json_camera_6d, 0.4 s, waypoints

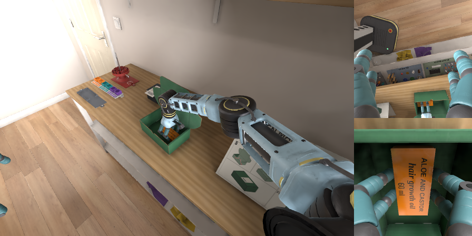R -34 79 772, 0 71 70, -71 50 -50, 47, tips 19 -31 131, 19 32 131, -19 32 131, -19 -32 131. L -390 145 307, 0 71 70, -60 -56 57, 112, tips 19 66 131, 19 -67 131, -19 -67 131, -19 66 131. Base. Camera 649, 0 -71 -71
{"right": {"position": [-0.034, 0.079, 0.772], "rotation": [0.707, 0.494, -0.506, -0.707, 0.499, -0.501], "gripper": 0.047, "thumb": [0.019, -0.031, 0.131], "index": [0.019, 0.032, 0.131], "middle": [-0.019, 0.032, 0.131], "ring": [-0.019, -0.032, 0.131]}, "left": {"position": [-0.390, 0.145, 0.307], "rotation": [-0.803, 0.420, -0.423, -0.596, -0.565, 0.571], "gripper": 0.112, "thumb": [0.019, 0.066, 0.131], "index": [0.019, -0.067, 0.131], "middle": [-0.019, -0.067, 0.131], "ring": [-0.019, 0.066, 0.131]}, "base": [0.000, 0.000, 0.000]}

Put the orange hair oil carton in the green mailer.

{"right": {"position": [-0.035, 0.094, 0.787], "rotation": [0.706, 0.499, -0.502, -0.708, 0.501, -0.498], "gripper": 0.033, "thumb": [0.019, -0.027, 0.130], "index": [0.019, 0.023, 0.130], "middle": [-0.019, 0.024, 0.129], "ring": [-0.019, -0.024, 0.129]}, "left": {"position": [-0.390, 0.145, 0.306], "rotation": [-0.803, 0.420, -0.422, -0.596, -0.565, 0.571], "gripper": 0.112, "thumb": [0.019, 0.066, 0.131], "index": [0.019, -0.066, 0.132], "middle": [-0.019, -0.066, 0.131], "ring": [-0.019, 0.066, 0.131]}, "base": [0.000, 0.000, 0.000]}
